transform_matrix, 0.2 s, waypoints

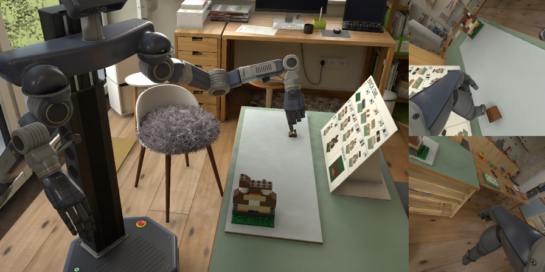R 335 -328 895, 0 0 -100, 100 1 0, 96, tips 15 -12 123, 21 106 124, 4 106 125, -13 107 122, -28 104 102. L 464 557 839, 15 8 -99, -52 86 -1, 26, tips 15 -18 124, 15 -75 125, 7 -44 74, -10 -40 66, -22 -38 59. Base. Camera 1083 -692 1601, -56 65 -51, 76 65 0
right matrix: -0.008 1.000 -0.001 0.335 1.000 0.008 -0.001 -0.328 -0.001 -0.001 -1.000 0.895; gripper: 0.096; thumb: 0.015 -0.012 0.123; index: 0.021 0.106 0.124; middle: 0.004 0.106 0.125; ring: -0.013 0.107 0.122; little: -0.028 0.104 0.102
left matrix: -0.842 -0.518 0.150 0.464 -0.512 0.855 0.084 0.557 -0.172 -0.006 -0.985 0.839; gripper: 0.026; thumb: 0.015 -0.018 0.124; index: 0.015 -0.075 0.125; middle: 0.007 -0.044 0.074; ring: -0.010 -0.040 0.066; little: -0.022 -0.038 0.059
base: 0.000 0.000 0.000

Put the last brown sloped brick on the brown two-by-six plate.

right matrix: -0.007 1.000 -0.003 0.335 1.000 0.007 0.000 -0.328 0.000 -0.003 -1.000 0.895
left matrix: -0.841 -0.518 0.157 0.457 -0.509 0.856 0.094 0.591 -0.183 0.000 -0.983 0.824; gripper: 0.027; index: 0.015 -0.076 0.125; ring: -0.010 -0.040 0.065; little: -0.021 -0.038 0.059
